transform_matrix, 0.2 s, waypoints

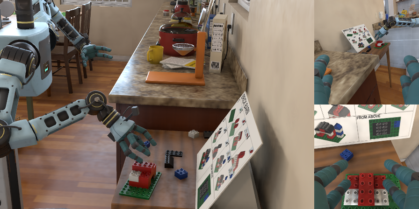R 488 -386 115, 73 -24 -64, -31 -95 0, 55, tips 18 -36 131, 19 35 131, -19 35 131, -19 -35 132. L 283 339 242, 42 -91 -7, -89 -40 -21, 112, tips 19 66 131, 19 -66 131, -19 -66 131, -19 66 131. Base. Camera 432 -1496 682, 7 94 -35, 100 -7 3
right matrix: 0.608 -0.313 0.730 0.488 -0.200 -0.950 -0.241 -0.386 0.768 0.001 -0.640 0.115; gripper: 0.055; thumb: 0.018 -0.036 0.131; index: 0.019 0.035 0.131; middle: -0.019 0.035 0.131; ring: -0.019 -0.035 0.132
left matrix: -0.161 -0.894 0.419 0.283 -0.150 -0.398 -0.905 0.339 0.976 -0.208 -0.070 0.242; gripper: 0.112; thumb: 0.019 0.066 0.131; index: 0.019 -0.066 0.131; middle: -0.019 -0.066 0.131; ring: -0.019 0.066 0.131
base: 0.000 0.000 0.000

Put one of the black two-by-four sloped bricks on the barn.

right matrix: 0.621 -0.249 0.743 0.517 -0.159 -0.968 -0.192 -0.352 0.768 0.001 -0.641 0.110; gripper: 0.077; thumb: 0.018 -0.047 0.131; index: 0.019 0.046 0.131; middle: -0.019 0.046 0.131; ring: -0.019 -0.046 0.131
left matrix: -0.160 -0.894 0.419 0.283 -0.150 -0.398 -0.905 0.339 0.976 -0.208 -0.070 0.242
